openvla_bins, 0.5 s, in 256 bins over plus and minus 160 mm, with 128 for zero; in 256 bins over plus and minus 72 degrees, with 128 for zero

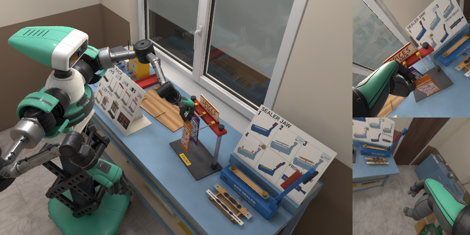R -206 231 1016, -4 75 66, 98 17 -14, 38, tips 15 21 124, 23 73 126, 6 73 125, -10 40 66, -21 39 59. L 49 7 1472, -2 77 64, -86 31 -40, 0, tips 15 -39 124, 24 -52 125, 6 -52 125, -10 -42 56, -22 -42 51. Base. Camera 1317, 4 -75 -66

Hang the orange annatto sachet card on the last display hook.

128 128 128 128 128 128 100 128 128 128 128 128 128 128 128 128 128 128 128 128 128 128 141 148 116 128 130 129 0 128 128 128 128 128 128 128 128 128 128 128 128 128 128 128 128 128 128
